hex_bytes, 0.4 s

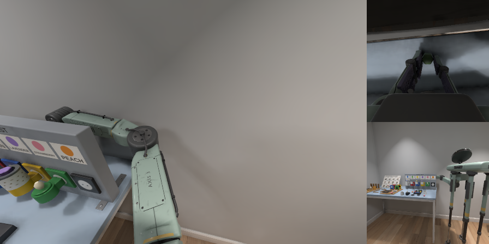R -466 471 446, 3 99 10, 95 0 -30, 27. Base. Camera 501, 0 51 86, 100 0 0

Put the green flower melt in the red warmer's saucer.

8288446668048007C8C96800800800
